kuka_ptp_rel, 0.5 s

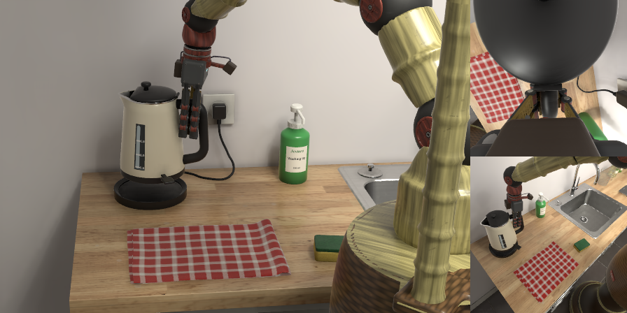R joints 19 43 22 57 5 54 -53, 769 -228 1097, 8 5 -100, 52 -85 0, 17. Torso joints 409. Camera -362 1112 1746, 55 -74 -38, -80 -60 2

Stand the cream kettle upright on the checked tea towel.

PTP_REL {A1 -1.39, A2 -12.99, A3 7.15, A4 14.89, A5 0.01, A6 -8.32, A7 0.31}
GRIP(0.3)
